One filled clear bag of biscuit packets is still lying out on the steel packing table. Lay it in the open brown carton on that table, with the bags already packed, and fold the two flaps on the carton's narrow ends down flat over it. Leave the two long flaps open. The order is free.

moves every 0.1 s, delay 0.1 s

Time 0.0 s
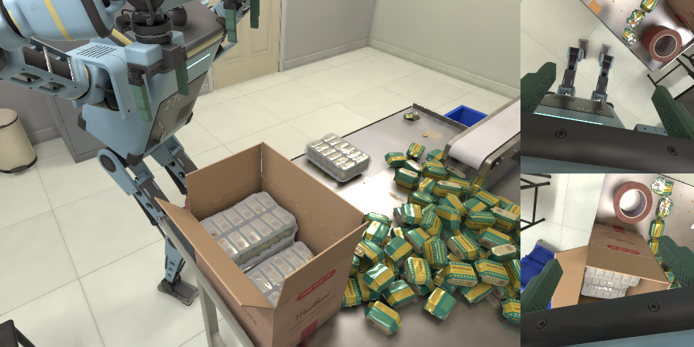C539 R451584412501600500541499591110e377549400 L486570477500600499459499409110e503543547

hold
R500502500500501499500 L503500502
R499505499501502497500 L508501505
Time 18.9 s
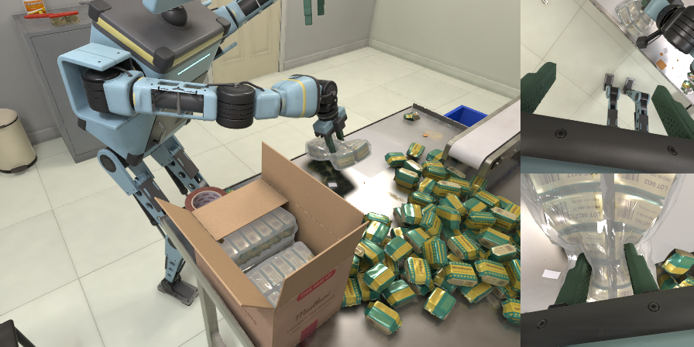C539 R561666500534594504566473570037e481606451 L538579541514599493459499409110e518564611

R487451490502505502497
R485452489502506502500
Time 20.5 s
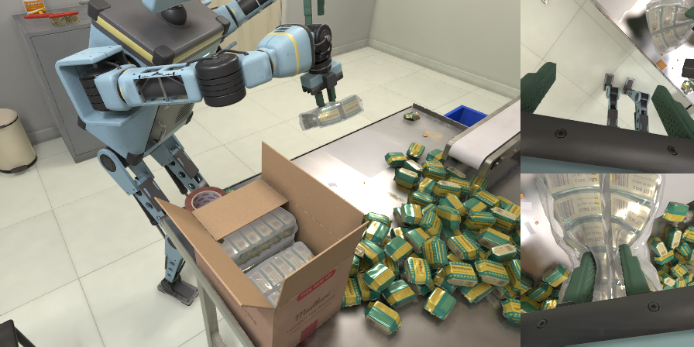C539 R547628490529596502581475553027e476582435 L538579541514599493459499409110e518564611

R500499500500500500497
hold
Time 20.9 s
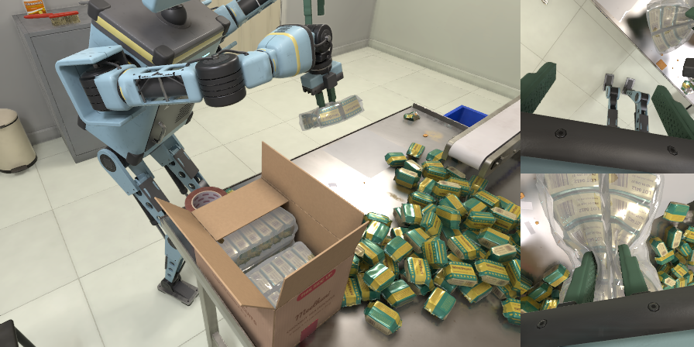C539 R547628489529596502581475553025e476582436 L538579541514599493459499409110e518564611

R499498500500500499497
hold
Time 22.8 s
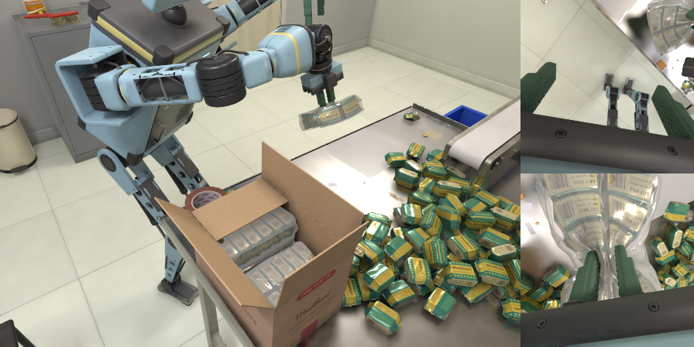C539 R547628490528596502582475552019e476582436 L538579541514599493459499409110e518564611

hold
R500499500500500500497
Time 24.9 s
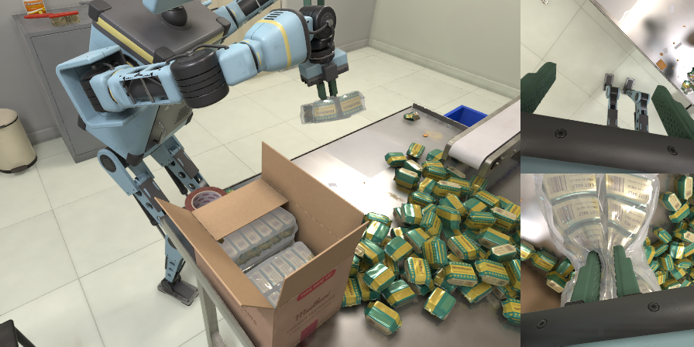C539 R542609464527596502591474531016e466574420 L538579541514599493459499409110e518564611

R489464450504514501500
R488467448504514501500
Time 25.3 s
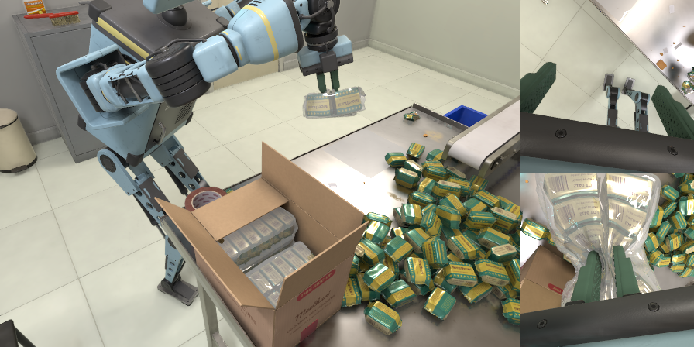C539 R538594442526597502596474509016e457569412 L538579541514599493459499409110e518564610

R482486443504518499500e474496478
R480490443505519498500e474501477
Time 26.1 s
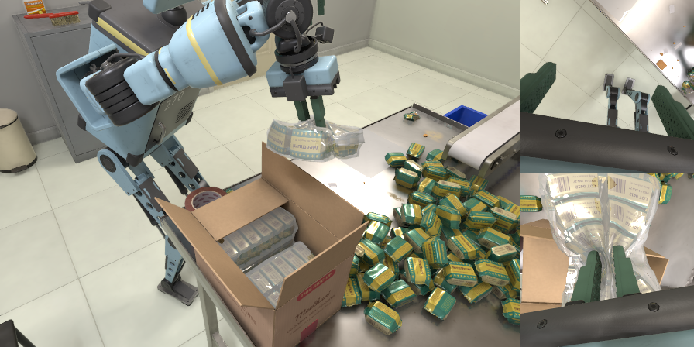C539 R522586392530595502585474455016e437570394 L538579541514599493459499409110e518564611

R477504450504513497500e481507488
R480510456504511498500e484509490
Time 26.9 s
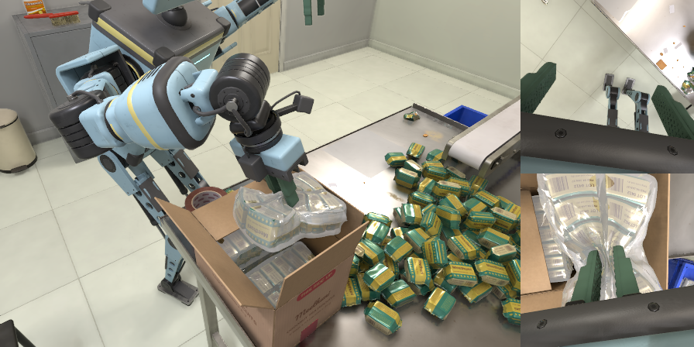C539 R510604363535594503570477432015e423581385 L538579541514599493459499409110e518564610

R502541501
R502537500500500500500e495513496
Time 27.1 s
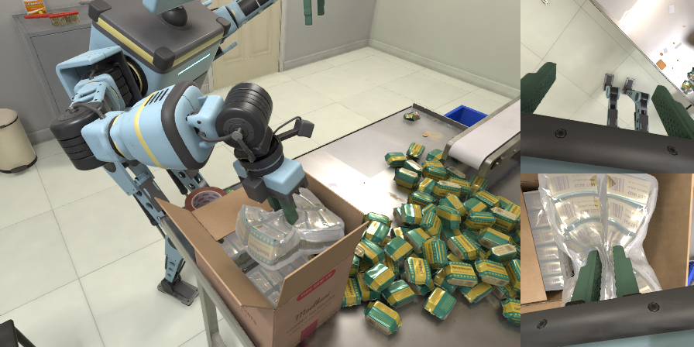C539 R511615363534594504570478432015e422586383 L538579541514599493459499409110e518564610

R502535501e498511497
R501532501e498512497
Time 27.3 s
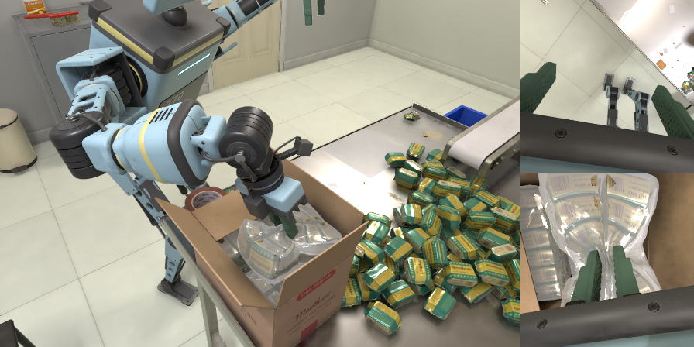C539 R511623363534594504570478432015e421589382 L538579541514599493459499409110e518564610

R500530500e496511498
R500526500
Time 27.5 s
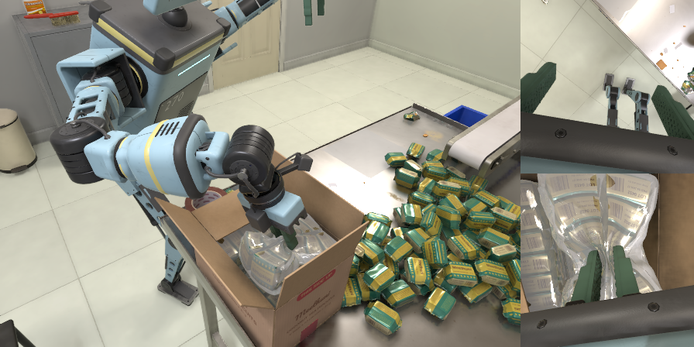C539 R512631363533594504570478432015e420592382 L538579541514599493459499409110e518565610

R500524500500500500497
R499524501
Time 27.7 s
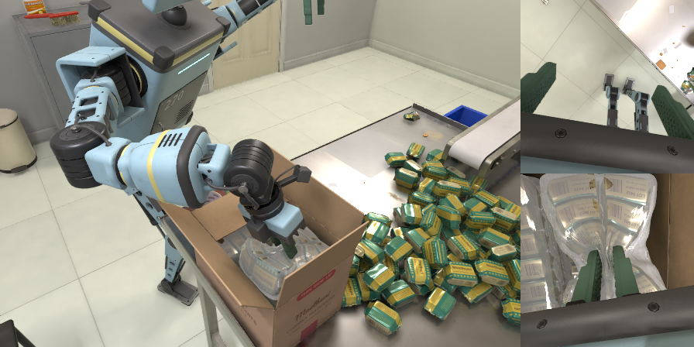C539 R512636363534594504570478432015e420594382 L538578541514599493459499409110e518564611

R500520500500500499497
R500518500
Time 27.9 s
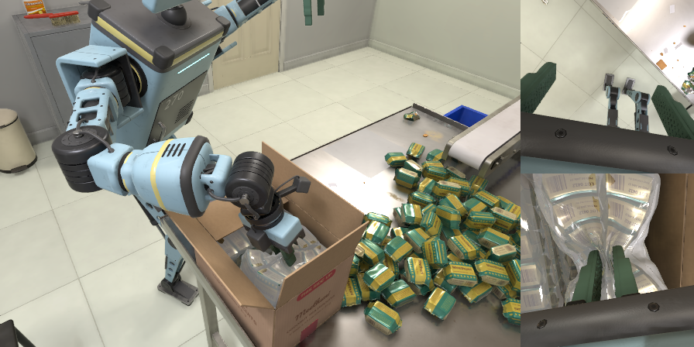C539 R512642363533594504570479432014e420596381 L538579541514599493459499409110e518564611

R499515500500499500497
R500511501
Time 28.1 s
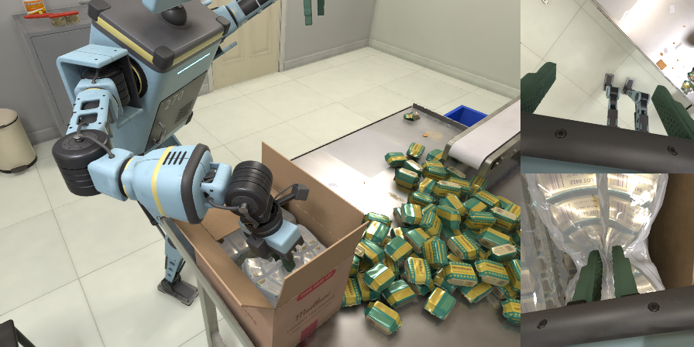C539 R512646363534594504570478432013e419598381 L538579541514599493459499409110e518564611

R500507500500500500497
R500503500
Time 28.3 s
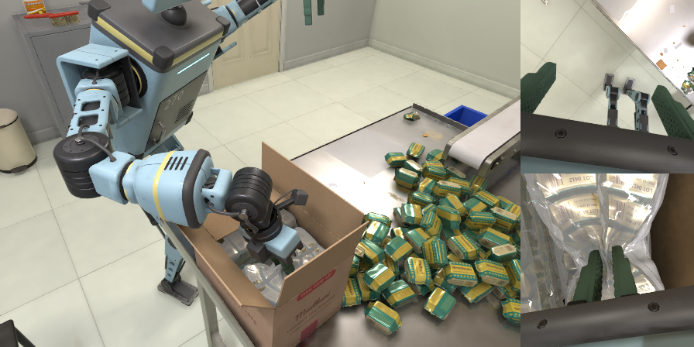C539 R512649363534594505570478432013e419599381 L538579541514599493459499409110e518564611

R499501500500500500497
R500501500
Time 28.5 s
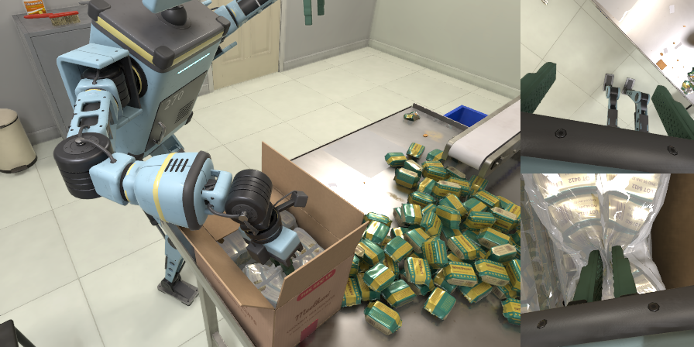C539 R512650363534594505570478432012e419600381 L538579541514599493459499409110e518564611

R500501500500500501500
hold
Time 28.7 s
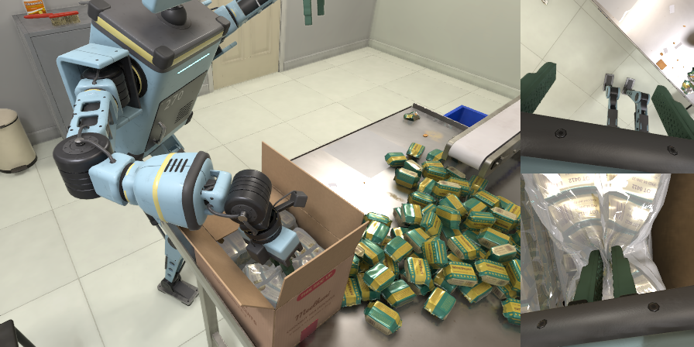C539 R512650363534594505570478432012e419600381 L538579541514599493459499409110e518564611

hold
hold
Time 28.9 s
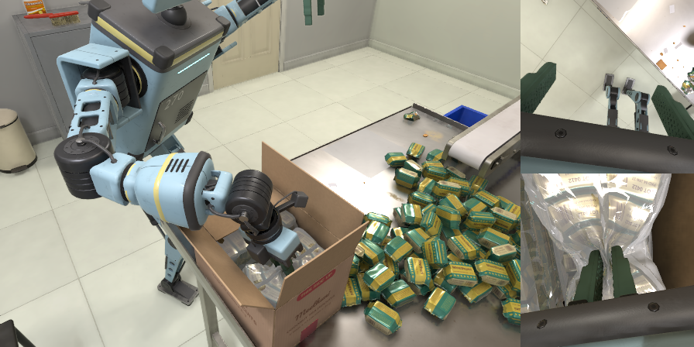C539 R512650363533594505570479432012e419600381 L538579541514599493459499409110e518564611

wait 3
R500500500500500500540
R500500500500500500540
R500500500500500500540
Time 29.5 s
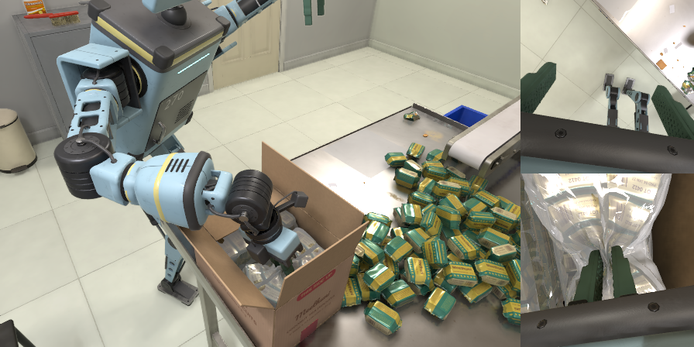C539 R512650363534594505570478432019e419600381 L538579541514599493459499409110e518564611

R500501500500500500527
hold
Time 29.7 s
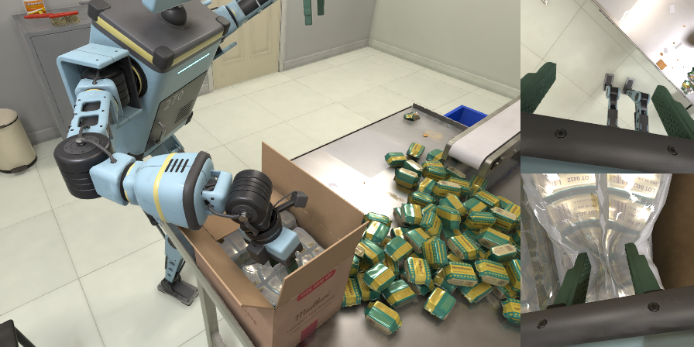C539 R512650363534594505570478432048e419600381 L538579541514599493459499409110e518564611

hold
R499500500500500500526
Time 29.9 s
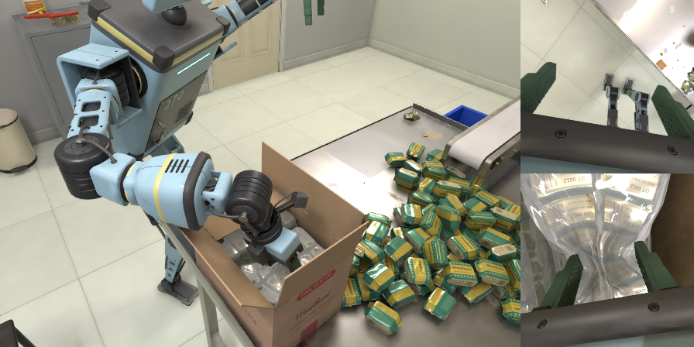C539 R512650363534594505570478432060e419600381 L538579541514599493459499409110e518564611

hold
R500500501
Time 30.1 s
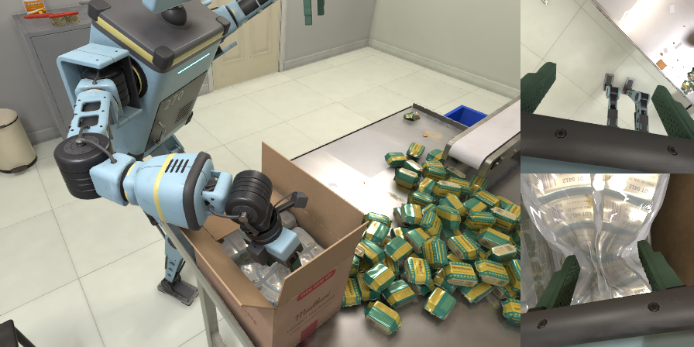C539 R512650363534594505570478432074e419600381 L538579541514599493459499409110e518564611

hold
R499500501500500501514
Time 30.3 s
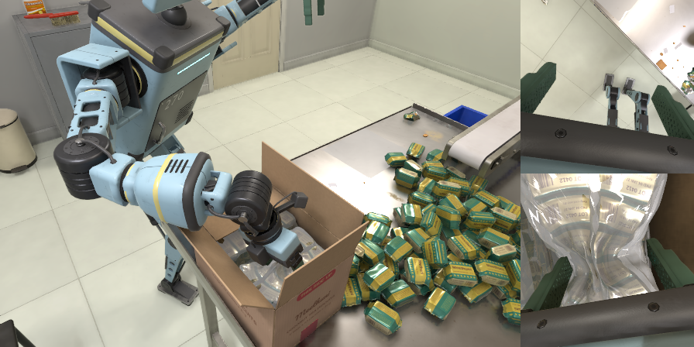C539 R512650363534594504570478432086e419600381 L538579541514599493459499409110e518564611

R499499501
R499495502500501502500
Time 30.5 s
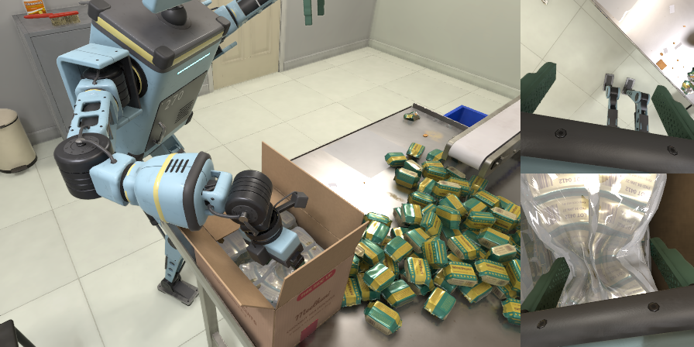C539 R512650363534594504570478432099e419600381 L538579541514599493459499409110e518564611

R498488503500504503500
R498479504500506504504
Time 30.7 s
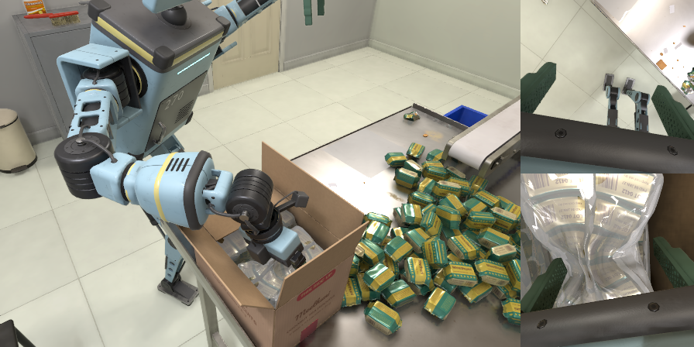C539 R512649363533594504570478431099e419599381 L538579541514599493459499409110e518564611

R498467505499508506500e507480503
R498457505497509507505
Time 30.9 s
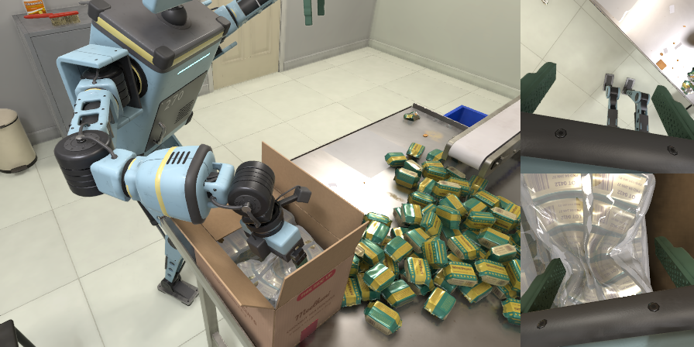C539 R511646363531595502567480428103e420598382 L538579541514599493459499409110e518564611

R498450504495508507500
R499449502495506505500
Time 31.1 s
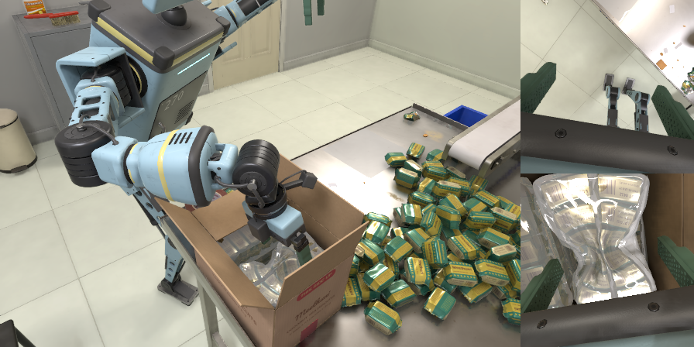C539 R511636364526597498563482425108e422592382 L538579541514599493459499409110e518564611

R502449498494504503500
R505454494493502502500
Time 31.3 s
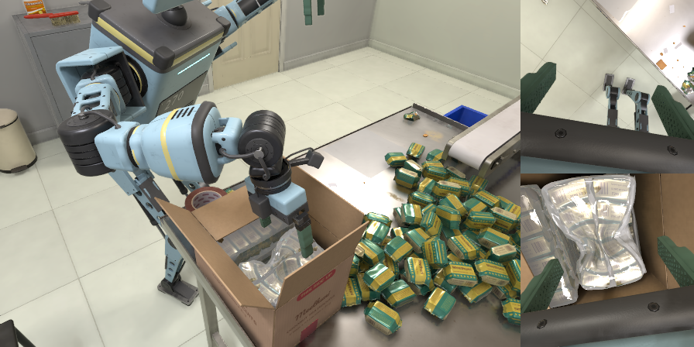C539 R511625365522597493560481422108e425587384 L538579541514599493459499409110e518564611

R511466487493501501500
R516480480494500500500
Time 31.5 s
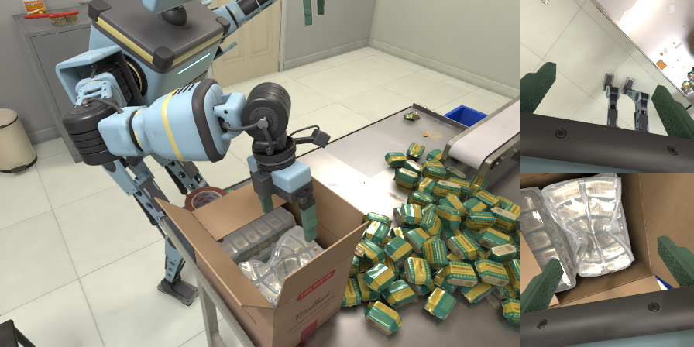C539 R511615364520597488559478422108e428583386 L538579541514599493459499409110e518564611

R519494475495500499500e526492513
R519502475
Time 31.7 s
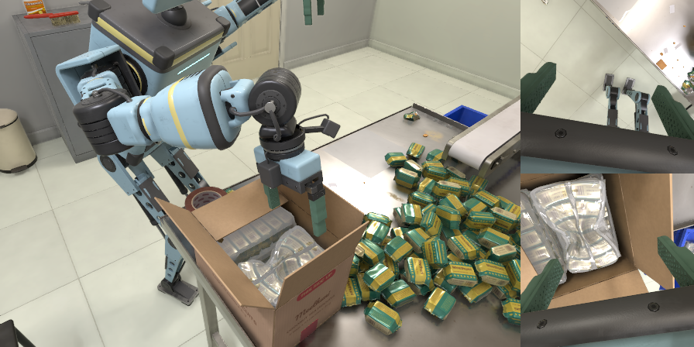C539 R515610360520597484559475423108e433580389 L538579541514599493459499409110e518564611

R515504481498500499500
R509504489498500499500
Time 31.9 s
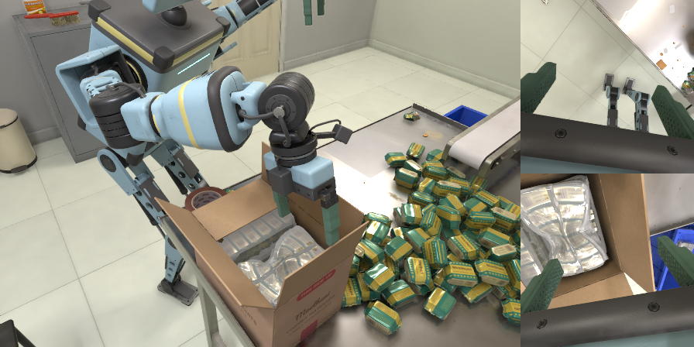C539 R519610354521596482559473424108e439579392 L538579541514599493459499409110e518564611

R504502494
hold
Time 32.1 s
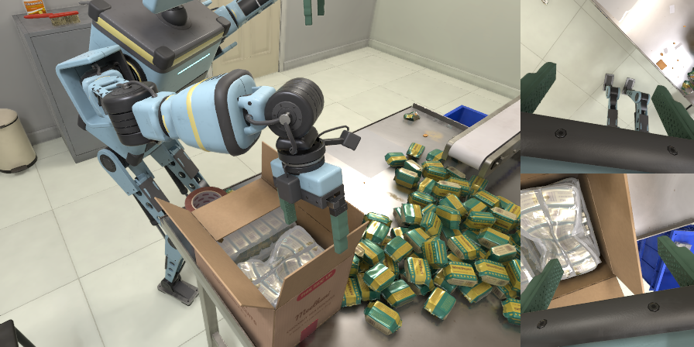C539 R521611352521596481558472424108e442580394 L538579541514599493459499409110e518564611

hold
hold
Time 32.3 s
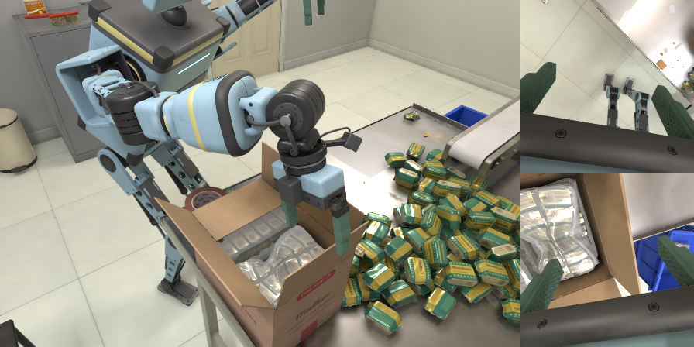C539 R522611351522596480558471424108e443580394 L538579541514599493459499409110e518564611

hold
hold
R499505501
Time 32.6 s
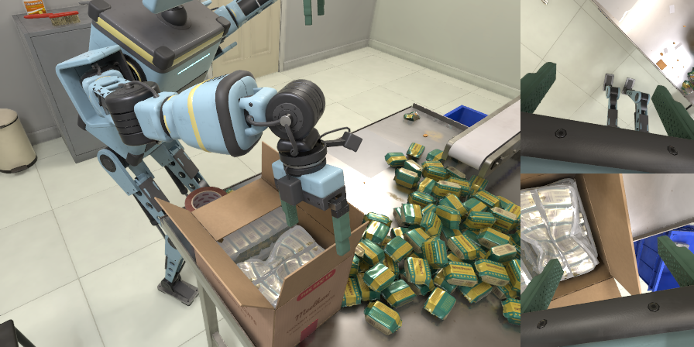C539 R522611351522596480558471424108e443580394 L538579541514599493459499409110e518564611

R497510503
R494514508
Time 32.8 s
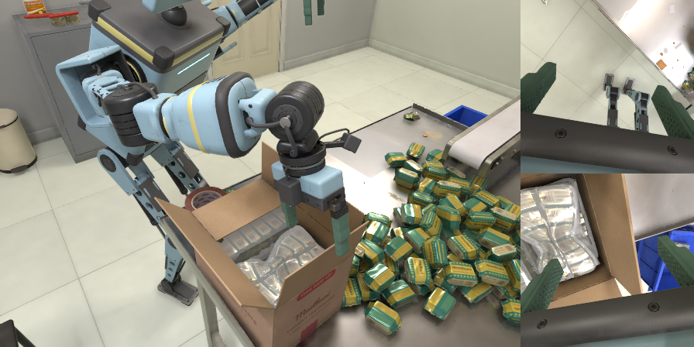C539 R521613352522596480558471424108e442580394 L538579541514599493459499409110e518564611

R490516513501500500500
R484516520503499501500
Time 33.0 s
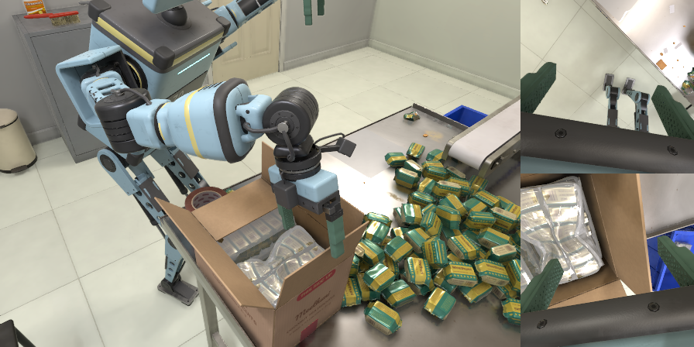C539 R520616354522596480558471424108e439582391 L538579541514599493459499409110e518564611

R480514526505499503500
R477513530508500506500e480501492
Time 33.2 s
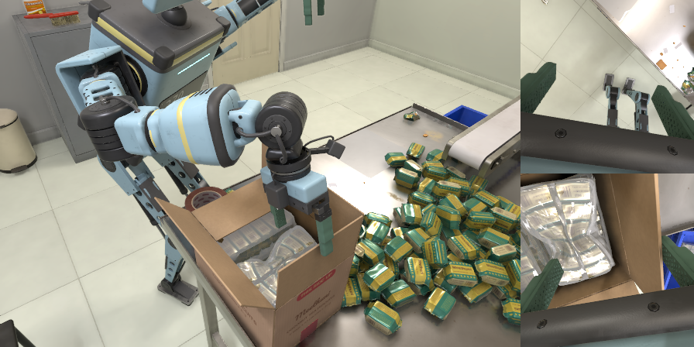C539 R516619358521596482559473424108e433584388 L538579541514599493459499409110e518564611

R476513532511500508500
R478515528512499509500
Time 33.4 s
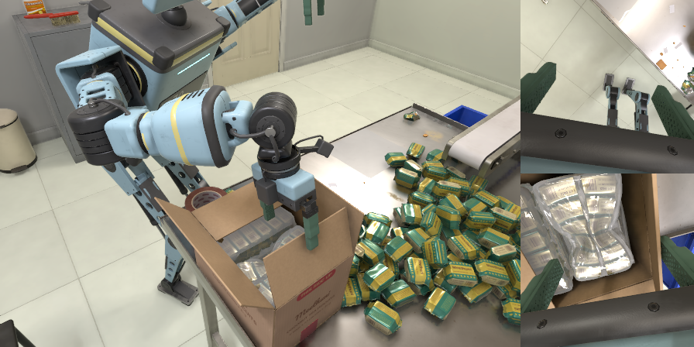C539 R511622365516598488560481422108e429584386 L538579541514599493459499409110e518564611

R482519523512499509500
R487520516510500507500
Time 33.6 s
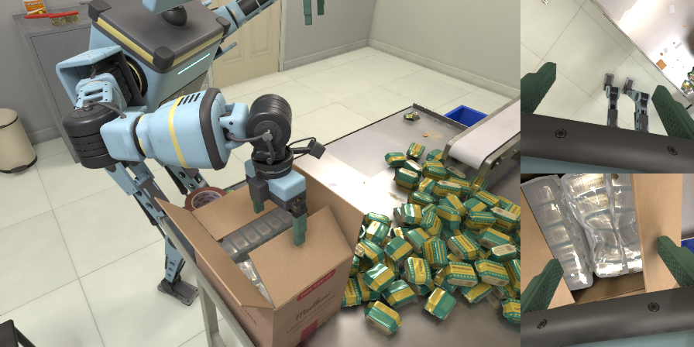C539 R506625371509600497562492422108e426585385 L538579541514599493459499409110e518564611

R491518511507500505500
R495514507504499504500
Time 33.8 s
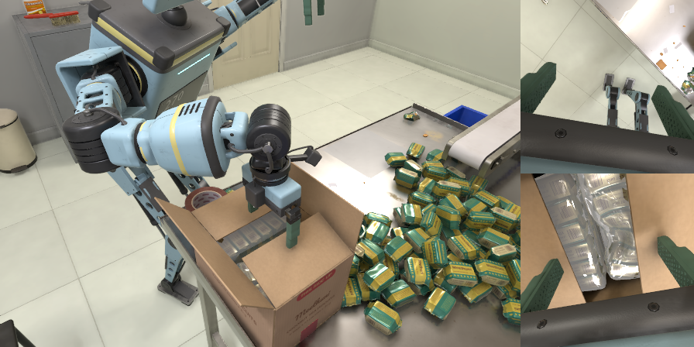C539 R503630374504600504562500422108e426588384 L538579541514599493459499409110e518564611

R497511504
R499508501501500500500
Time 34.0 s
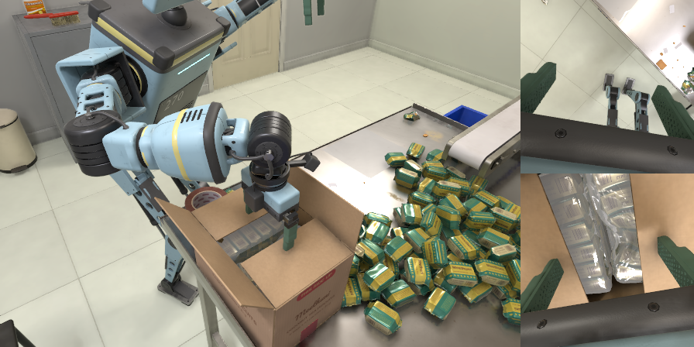C539 R502633375502600506563504422108e426589384 L538579541514599493459499409110e518564611

R500506500
R500505500
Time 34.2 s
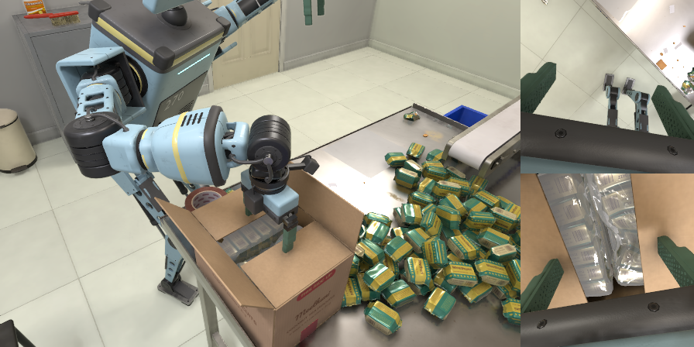C539 R502634375502600507563504422108e426590384 L538579541514599493459499409110e518564610

R500504500
R500503500
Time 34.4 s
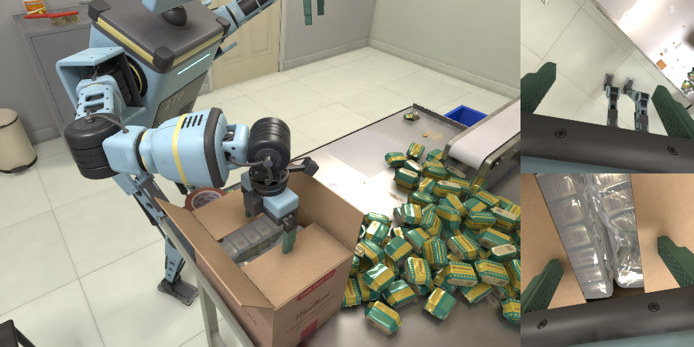C539 R502635375502600507563504422108e426590384 L538579541514599493459499409110e518564610

R500504500
hold
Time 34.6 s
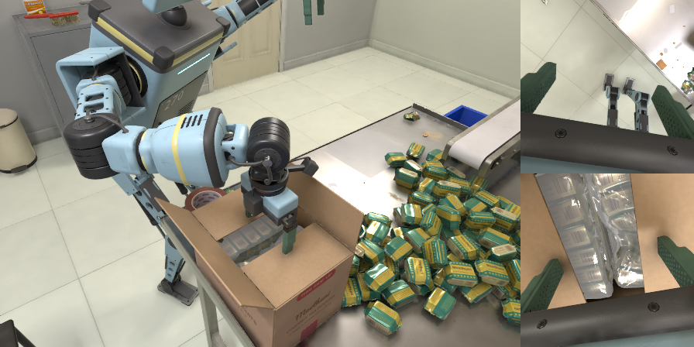C539 R502635375503600506562503422108e426590384 L538579541514599493459499409110e518564611

hold
R500498499
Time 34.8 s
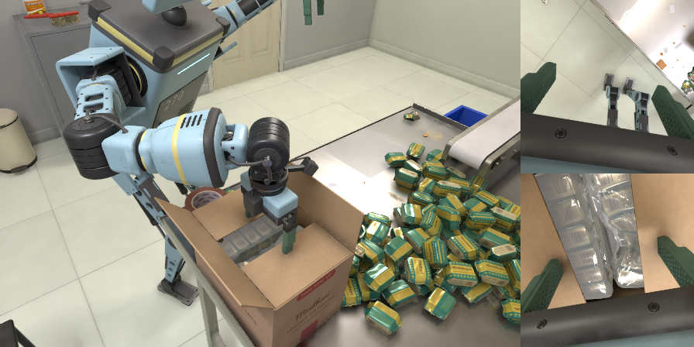C539 R502635375503600506562503422108e425590384 L538579541514599493459499409110e518564611

R500491499
R500478499499501498500
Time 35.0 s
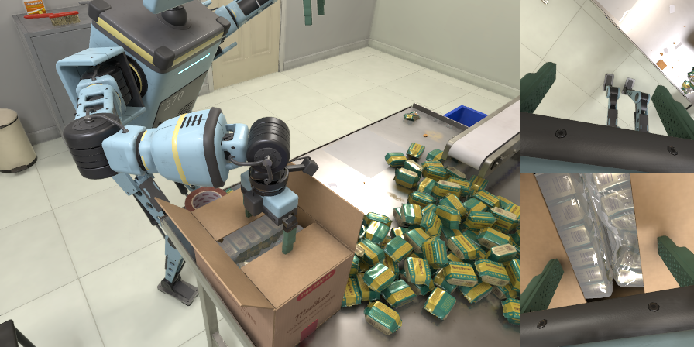C539 R502634375502600506562503422108e425590384 L538579541514599493459499409110e518564611

R500465500496501495500
R500453499494501492500e489481500
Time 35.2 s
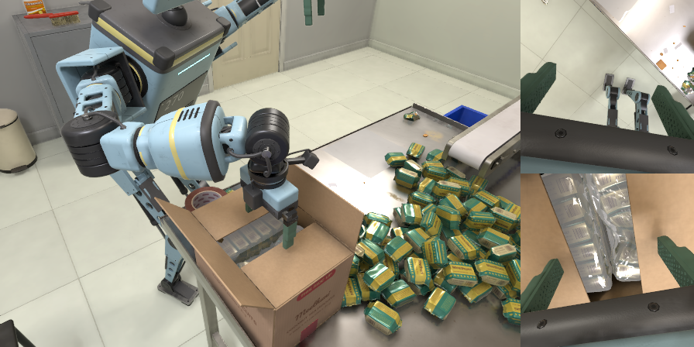C539 R502629375505600505562501421108e425589384 L538579541514599493459499409110e518564610

R500448498493501490500e487480500
R500450497493501490500e488481501
